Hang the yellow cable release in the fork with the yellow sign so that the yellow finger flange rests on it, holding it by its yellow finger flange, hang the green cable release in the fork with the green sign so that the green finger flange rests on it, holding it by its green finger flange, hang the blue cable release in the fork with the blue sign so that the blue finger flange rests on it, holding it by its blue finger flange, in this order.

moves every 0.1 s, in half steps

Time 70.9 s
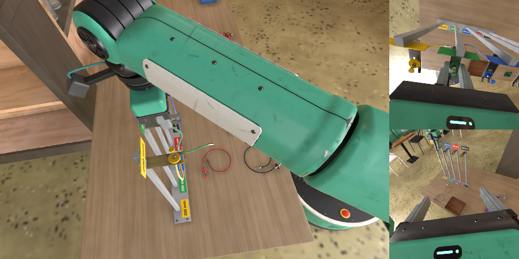C560 R561541446442553438427501569110e642585511 L474593313505600502485499599021e550552263

hold
hold
hold
L504498503
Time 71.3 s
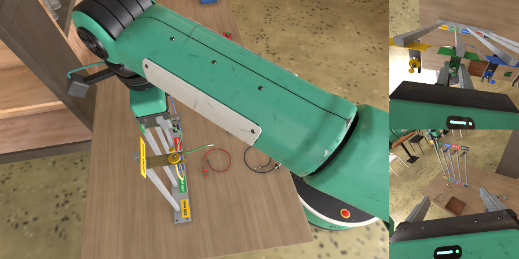C560 R561541446442553438427501569110e642585511 L474593313505600502485499599021e550552263

L504498503498500501506
hold
L503498501500500500500
hold
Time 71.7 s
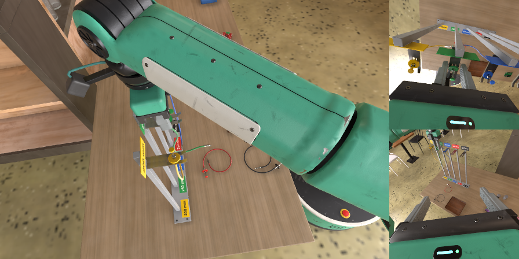C560 R561541446442553438427501569110e642585511 L474593313505600501485500599027e550552263

hold
hold
hold
hold
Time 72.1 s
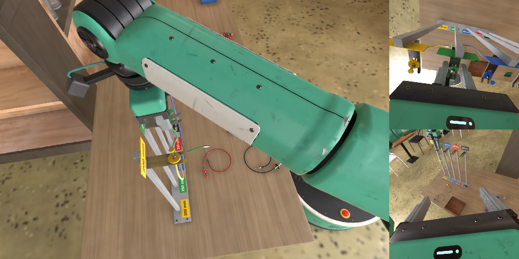C560 R561541446442553438427501569110e642585511 L474593313505600501485499599027e550552263

hold
hold
hold
L505494502
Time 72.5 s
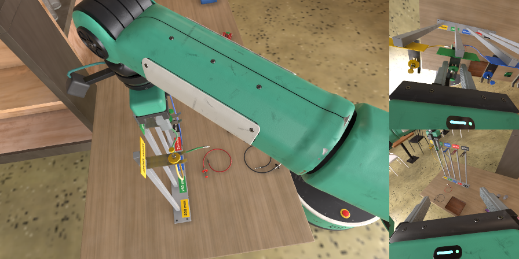C560 R561541446442553438427501569110e642585511 L474593313505600501485500599027e550552263

L507494501500500500497
hold
L504496500500500500497
hold
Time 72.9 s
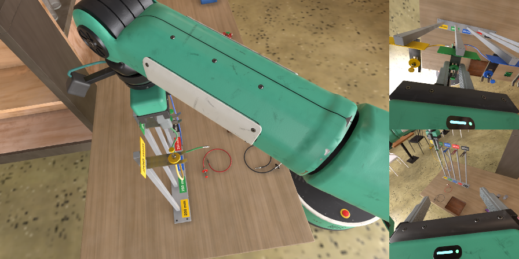C560 R561541446442553438427501569110e642585511 L475593313506600501485500599022e550552263

L503496501500500500497
hold
hold
L503498501
L500498500
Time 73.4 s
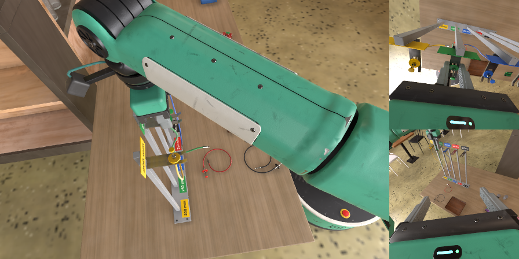C560 R561541446442553438427501569110e642585511 L475593313506600501485499599021e550552263

hold
hold
hold
hold
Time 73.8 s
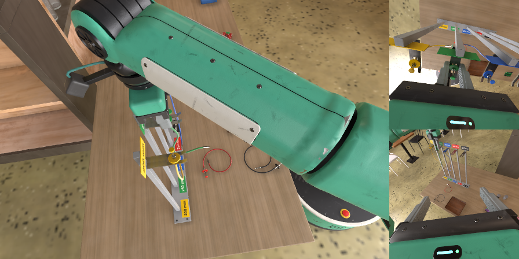C560 R561541446442553438427501569110e642585511 L474593313506600501485499599021e550552263

L503500501
L501500502501500502506
hold
hold
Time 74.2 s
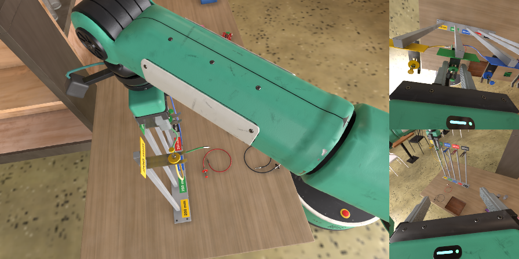C560 R560541446442553438427501569110e642585511 L474593313505600502485499599027e550552263

hold
hold
hold
L507494501
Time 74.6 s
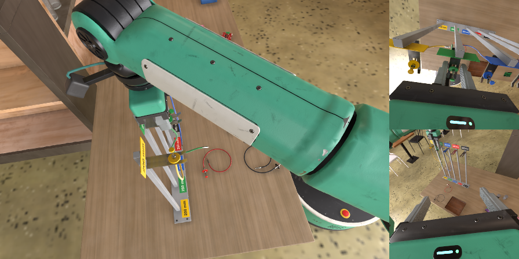C560 R561541446442553438427501569110e642585511 L474593313505600502485499599027e550552263

L509492500498500501497
L509494500
L507496501500500500500
L503496501500500500497
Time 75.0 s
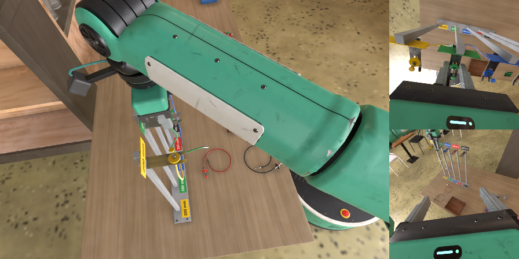C560 R561541446442553438427501569110e642585511 L475593313505600501485499599022e551552262

hold
L503498501500500500497
hold
hold
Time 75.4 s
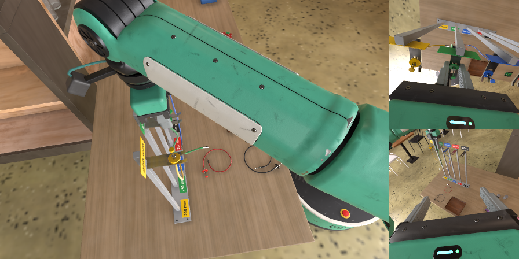C560 R561541446442553438427501569110e642585511 L475593313505600501485500599021e550552263

L505496502
L505494502500494500500
L505494502498484501500
L503494501498474501500
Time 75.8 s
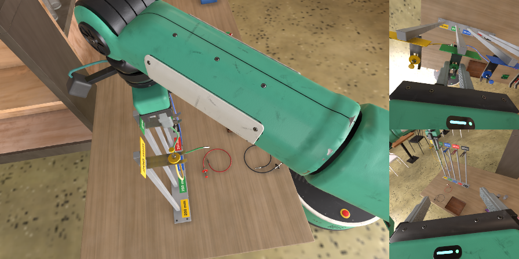C560 R561541446442553438427501569110e642585511 L475592313505600501477500597021e551552263

L503496501498468501500
L503496501498466501500
L503496501498464501500
L504498503499464503500
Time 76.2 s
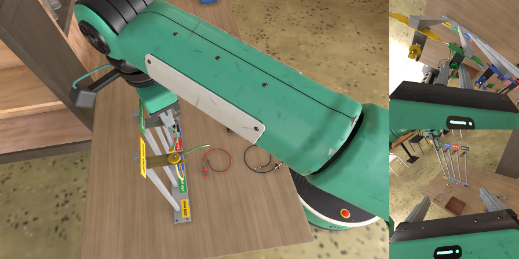C560 R561541446442553438427501569110e642585511 L475592313504600501452501588021e551552263

L504498503499464503500
L503496501498464501500
L503498501498464501500e499490507
L503498501498466501500
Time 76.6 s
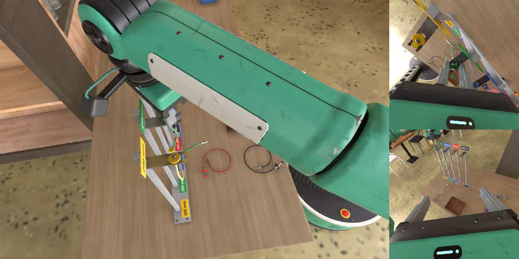C560 R561541446442553438427501569110e642585511 L475592313502600501429501571021e551551262

L503498501498472501500
L503498501499480503500
L504498498501488502500
L503498496500494500500
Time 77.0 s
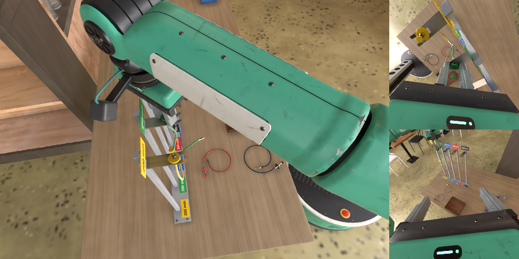C560 R561541446442553438427501569110e642585511 L475592313501600502420500560021e552551262

L501500497
hold
hold
hold
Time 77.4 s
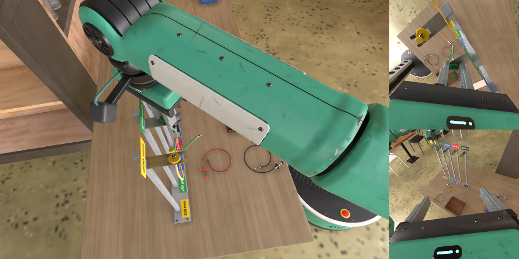C560 R561541446442553438427501569110e642585511 L474593313502600501420501560021e551551262

hold
hold
hold
hold
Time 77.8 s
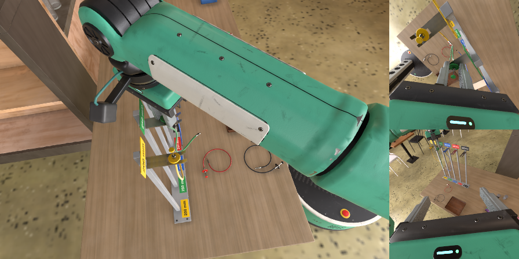C560 R561541446442553438427501569110e642585511 L474593313502600501420501560021e551551262

L504498498
hold
hold
hold
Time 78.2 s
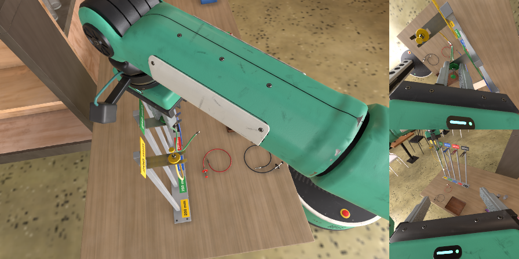C560 R561541446442553438427501569110e642585511 L474593313502600501420501560021e552551262

hold
hold
hold
hold
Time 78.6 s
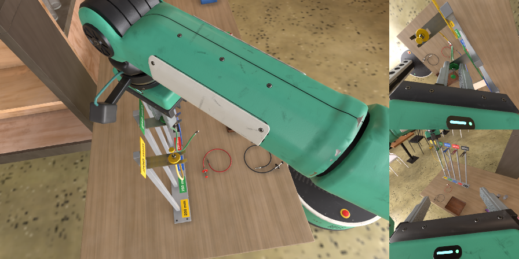C560 R561541446442553438427501569110e642585511 L474593313502600501420500560021e552551262

hold
hold
hold
hold
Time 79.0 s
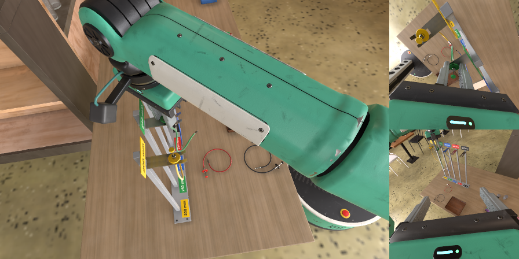C560 R561541446442553438427501569110e642585511 L474593313502600501420500560021e552551262

L502498499
L501498497
hold
hold
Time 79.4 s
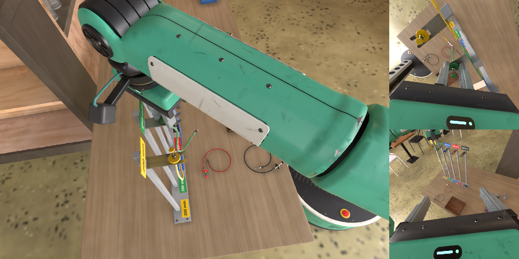C560 R561541446442553438427501569110e642585511 L474593312502600501420501560021e551551262

L502498499
hold
hold
hold
L502500499
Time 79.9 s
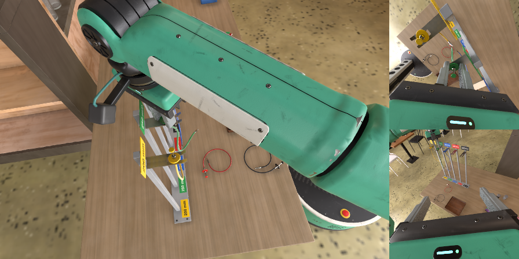C560 R561541446442553438427501569110e642585511 L474593312502600501420501560021e551551262

L502500499500500500506
hold
L503498501
hold
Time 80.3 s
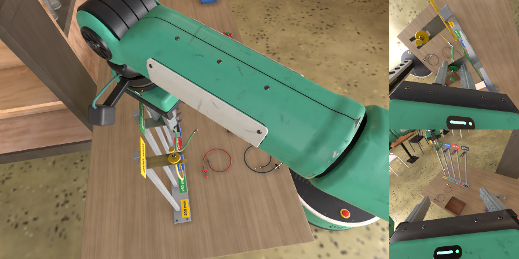C560 R561541446442553438427501569110e642585511 L474593312502600501420501560027e551551262

hold
hold
hold
L503492501500500500504
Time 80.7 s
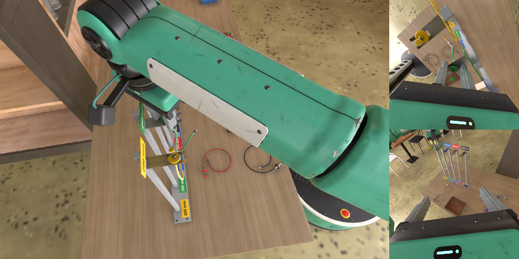C560 R561541446442553438427501569110e642585511 L474593312502600501420501560027e551551262

L505482502
L509464504499502503500
L512450510499504507500
L516454514497512515500
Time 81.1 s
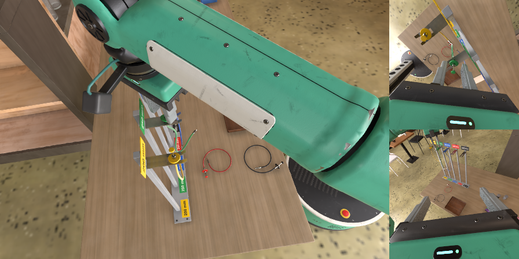C560 R560541446442553438427501569110e642585511 L475587313500600501421499561031e552549262

L519466519494522523500
L518478522494524528500
L517484523494524528500
L517490523492524527500
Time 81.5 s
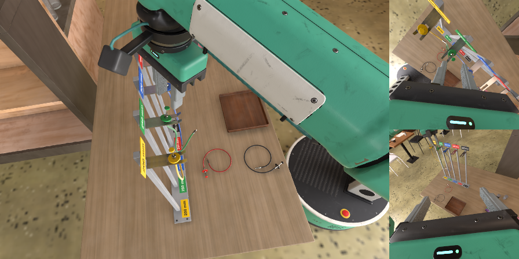C560 R561541446442553438427501569110e642585511 L478581317480598498434488574031e556549257

L518492525489524526500
L516496526489522526500
L515498528489522526500e507498492
L514500526486522525500
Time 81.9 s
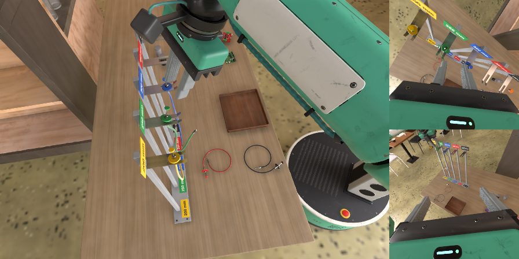C560 R561541446442553438427501569110e642585511 L480581323459591495451483586031e558550253

L514502526486522525500
L511504526485522526500
L510506527482520525500
L507508526482518525500
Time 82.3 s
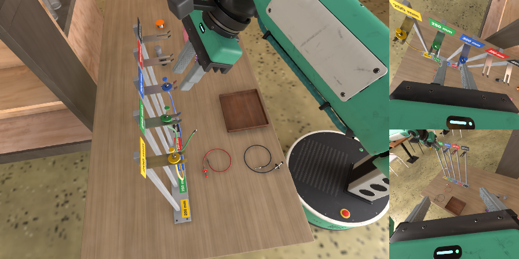C560 R561541446442553438427501569110e642585511 L482582329441580492469487594031e559551252

L502510526482518525500
L497514524483518523500
L492516520483516520500
L488514511488510516500
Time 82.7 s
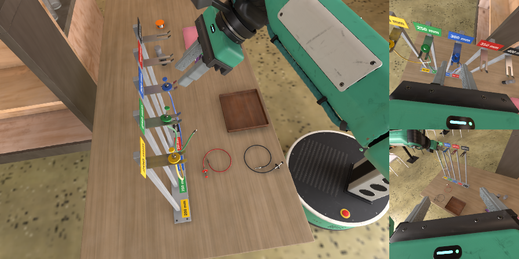C560 R561541446442553438427501569110e642585511 L481585334427567490484496599031e557552253

L486512503493506508500
L491506500
L500500500498500501500
hold
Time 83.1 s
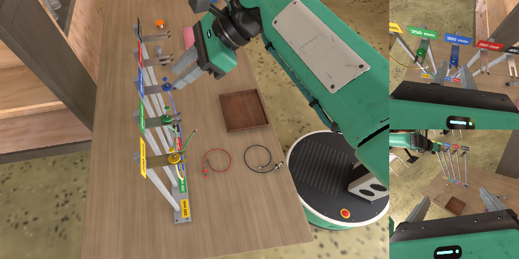C560 R561541446442553438427501569110e642585511 L478587334424564490486500599031e557552254

hold
L490506498
L480514497
L478518496
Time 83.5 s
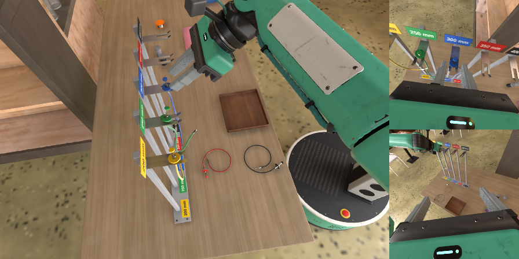C560 R561541446442553438427501569110e642585511 L476589334424564489486500599031e556553255

L480514497501500502500
L486508499
L493504499
hold
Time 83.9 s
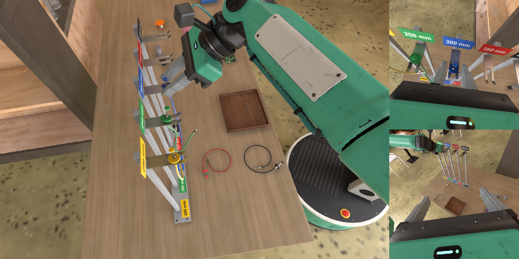C560 R561541446442553438427501569110e642585511 L472592333424564490486499599031e555554255

L503498501
L503498501500500500497
hold
hold
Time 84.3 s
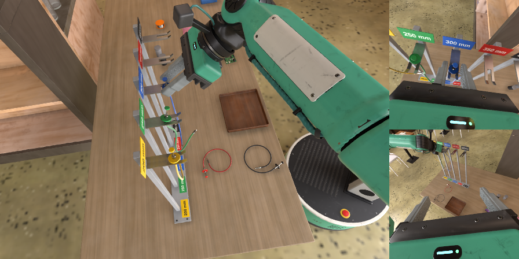C560 R561541446442553438427501569110e642585511 L472592333424564490486499599028e555554256

L504496500500500500497
hold
L503496501500500500497
hold
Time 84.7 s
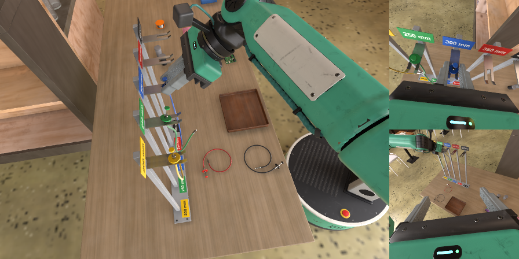C560 R561541446442553438427501569110e642585511 L472592334424564490486499599022e555554256

L504498500500500500497
L504498500
hold
L504498500500500500496
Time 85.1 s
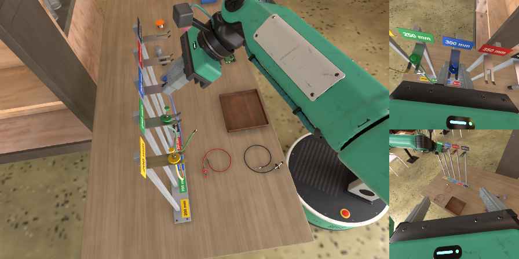C560 R561541446442553438427501569110e642585511 L472592334424564490486499599022e555554256

L504498500500500500508
hold
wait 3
L504492500
L504486500
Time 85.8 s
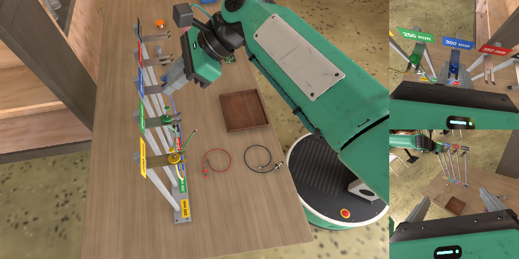C560 R560541446442553438427501569110e642585511 L472592334424564490486499599022e555554256

L504480500
L510474502501500497500
L520476503502500490500
L530490505502500483500
